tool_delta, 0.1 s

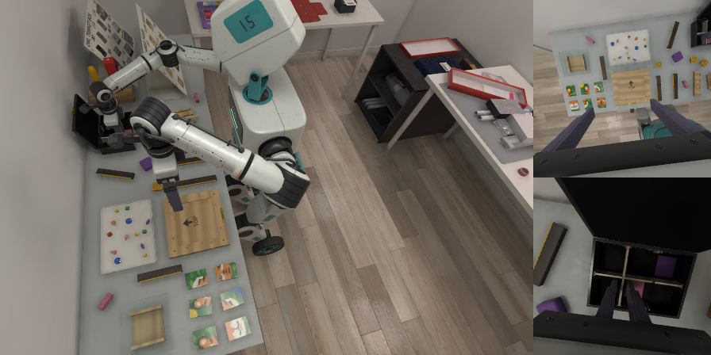R -541 1089 839, 0 100 0, -27 0 96, 22. L -176 696 384, 0 100 0, -28 0 96, 128. Base. Camera 1121, 9 85 52, 99 -10 0

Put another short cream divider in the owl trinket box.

R493501471500500500500
